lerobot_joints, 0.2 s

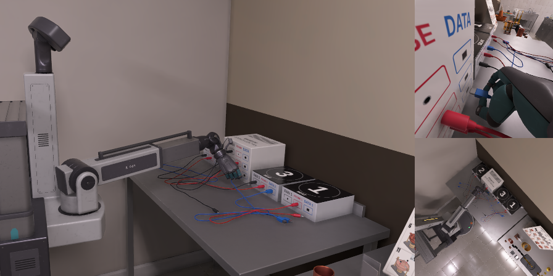R joints -16 95 193 -39 -81 119, 802 86 27, 48 7 -88, -1 -100 -9, 0, tips 17 35 105, 19 60 105, 7 33 70, -8 29 64, -17 31 56. Torso joints 452. Base. Camera -96 -1541 683, 40 89 -24, 92 -40 3
{"j1.pos": -15.8, "j2.pos": 94.6, "j3.pos": 192.6, "j4.pos": -39.1, "j5.pos": -81.2, "j6.pos": 118.6, "grip.pos": 0, "thumb_x.pos": 16.8, "thumb_y.pos": 34.6, "thumb_z.pos": 104.6, "index_x.pos": 19.1, "index_y.pos": 60.0, "index_z.pos": 104.7, "middle_x.pos": 6.9, "middle_y.pos": 32.6, "middle_z.pos": 69.8, "ring_x.pos": -7.6, "ring_y.pos": 28.9, "ring_z.pos": 63.8, "little_x.pos": -16.8, "little_y.pos": 31.3, "little_z.pos": 56.3, "t1.pos": 451.6, "forward.pos": 0.0, "left.pos": 0.0, "turn_left.pos": 0.0}

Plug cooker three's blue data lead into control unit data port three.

{"j1.pos": -15.8, "j2.pos": 94.4, "j3.pos": 196.5, "j4.pos": -39.1, "j5.pos": -81.1, "j6.pos": 118.7, "grip.pos": 0, "thumb_x.pos": 18.2, "thumb_y.pos": 43.7, "thumb_z.pos": 99.7, "index_x.pos": 20.0, "index_y.pos": 50.2, "index_z.pos": 99.6, "middle_x.pos": 6.9, "middle_y.pos": 32.6, "middle_z.pos": 69.6, "ring_x.pos": -8.0, "ring_y.pos": 29.3, "ring_z.pos": 62.9, "little_x.pos": -16.3, "little_y.pos": 31.2, "little_z.pos": 57.3, "t1.pos": 451.6, "forward.pos": 0.0, "left.pos": -0.2, "turn_left.pos": 0.0}
